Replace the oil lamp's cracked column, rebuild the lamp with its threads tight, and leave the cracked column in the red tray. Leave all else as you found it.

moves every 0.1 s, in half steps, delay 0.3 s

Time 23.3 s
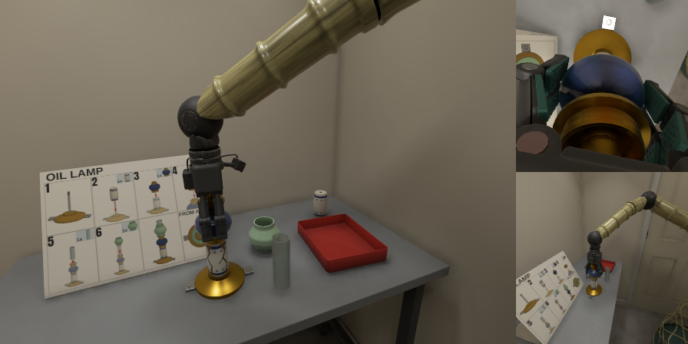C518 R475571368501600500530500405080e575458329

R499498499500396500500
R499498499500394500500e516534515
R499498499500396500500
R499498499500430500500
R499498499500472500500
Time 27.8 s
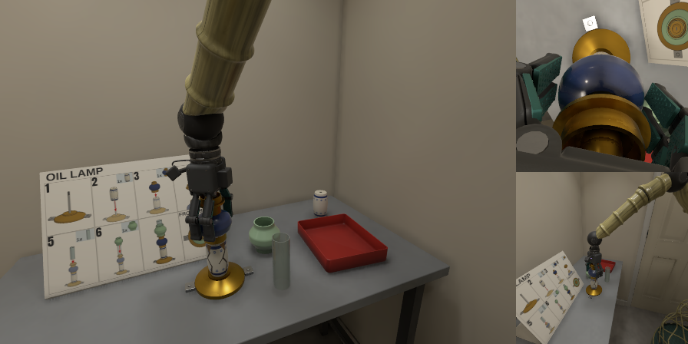C518 R475571368500600500525500597092e531437293

R500500500501498501500e506498505
R500500500501464501493e524498519
R500500500501422499500
R500500500501400499500e552502541
R500498500500394500500
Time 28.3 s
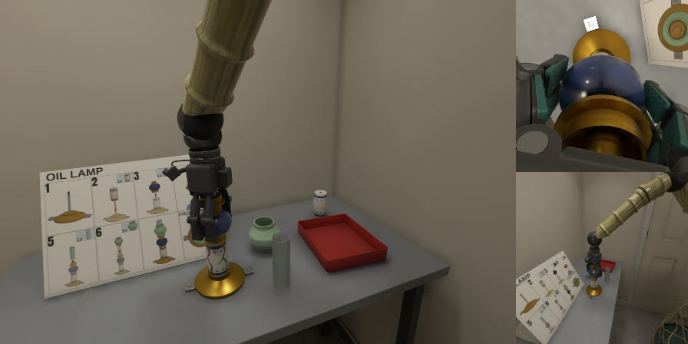C518 R475571368500600500523500597081e531436293

R500498500500392500500
R500498500500392500500
R500498500499394501500e559516548
R499498501499396501500
R499498501500394500500e556524545
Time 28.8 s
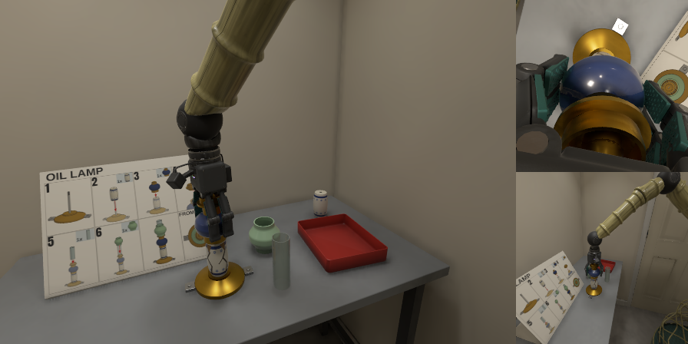C518 R475571368501600500440500580081e544437303

R499498501501394501500
R499498501500394500500
R499498501500394500500
R497498500500394500500e547534537
R497498500500394500500
